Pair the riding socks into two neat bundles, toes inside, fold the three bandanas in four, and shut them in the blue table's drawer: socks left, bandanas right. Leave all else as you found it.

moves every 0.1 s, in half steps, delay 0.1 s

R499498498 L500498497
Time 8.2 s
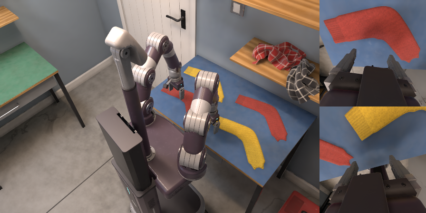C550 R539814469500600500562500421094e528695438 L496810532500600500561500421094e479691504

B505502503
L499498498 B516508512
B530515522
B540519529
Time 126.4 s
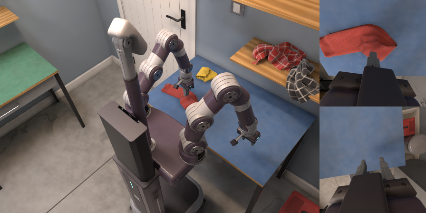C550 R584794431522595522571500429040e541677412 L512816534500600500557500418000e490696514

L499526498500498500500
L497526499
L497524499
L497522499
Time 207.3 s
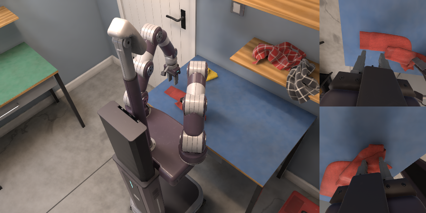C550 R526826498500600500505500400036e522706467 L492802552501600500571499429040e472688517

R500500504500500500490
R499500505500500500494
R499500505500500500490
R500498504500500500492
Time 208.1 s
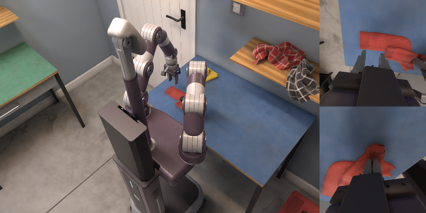C550 R526826501500600500505500400005e521707469 L492802552501600500571499429040e472688517

R501500506
hold
R500498500
hold
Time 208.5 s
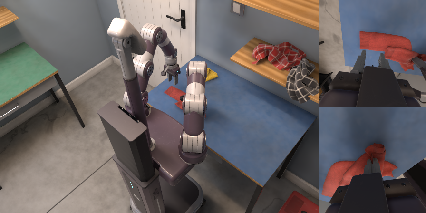C550 R526827502500600500505500400005e522708469 L492802552501600500571499429040e472688517

hold
hold
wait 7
R502490496
R505478493
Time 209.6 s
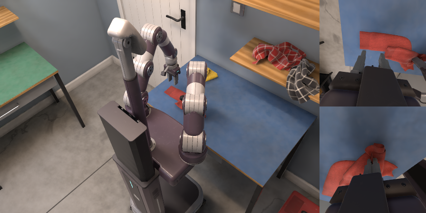C550 R526826502500600500505500400005e522707469 L492802552501600500571499429040e472688517

R509468488
R512466484
R515468482
R517472478500498500500
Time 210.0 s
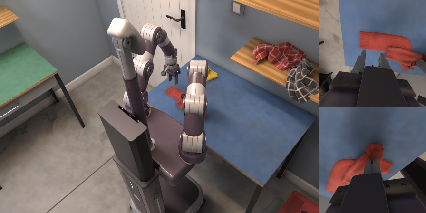C550 R528820500500600500505500400005e523702464 L492802552501600500571499429040e472688517

R521474476
R523476475500498500500
R525478472
R526482469500498500500
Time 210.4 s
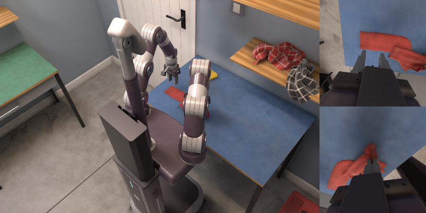C550 R533814496500600501507501400005e526697459 L492802552501600500571499429040e472688517

R527486471
R525488472497498499500
R519492477
R514496485
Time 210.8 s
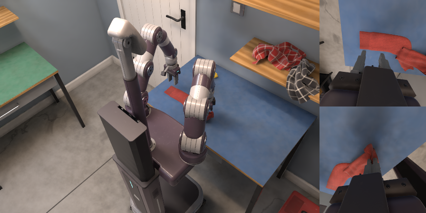C550 R539812490500600500508500400005e528694455 L492802552501600500571499429040e472688517

R508498491
hold
hold
hold
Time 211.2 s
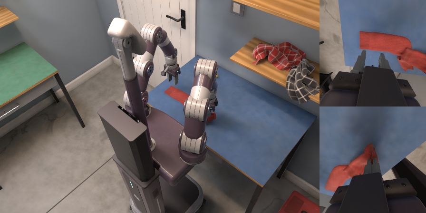C550 R540812488500600500508500400005e529694455 L492802552501600500571499429040e472688517

hold
hold
R511498491502498499500
R525498483502496499500
R539500475500494500500
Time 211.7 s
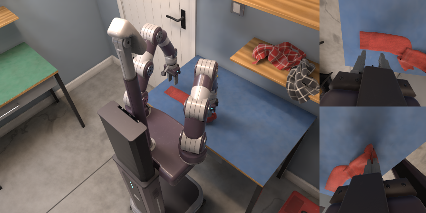C550 R543811487500600501510501400005e531694454 L492802552501600500571499429040e472688517

R546500471500494500500
R549500469500494500500
R551498468500492500500
R549498469499492498500
